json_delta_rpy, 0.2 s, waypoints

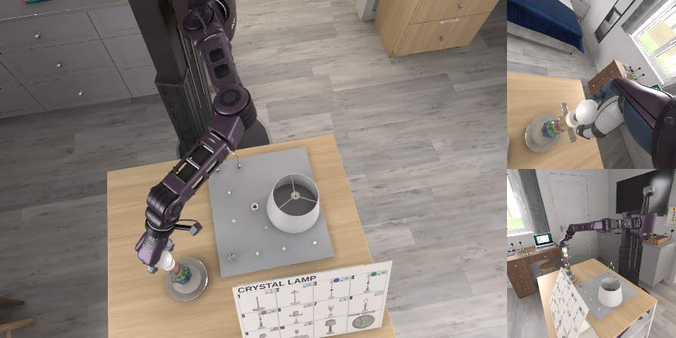R 54 -770 331, 1 0 -100, -46 -89 -1, 31, tips 12 9 104, 13 70 105, 5 36 62, -8 34 55, -18 33 50. Base. Camera 324 -924 1248, -8 42 -91, 99 12 -3

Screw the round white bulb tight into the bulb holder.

{"arm": {"position": {"x": -1.8, "y": 0.1, "z": 0.4}, "rotation": {"roll": -0.2, "pitch": 0.6, "yaw": 26.5}, "grip": 0.40, "thumb": {"thumb_x": 0.2, "thumb_y": 0.6, "thumb_z": 0.0}, "index": {"index_x": 0.3, "index_y": 0.2, "index_z": 0.1}, "middle": {"middle_x": 0.0, "middle_y": 0.0, "middle_z": -0.5}, "ring": {"ring_x": 0.0, "ring_y": 0.1, "ring_z": 0.0}, "little": {"little_x": 0.2, "little_y": 0.0, "little_z": 0.1}}}
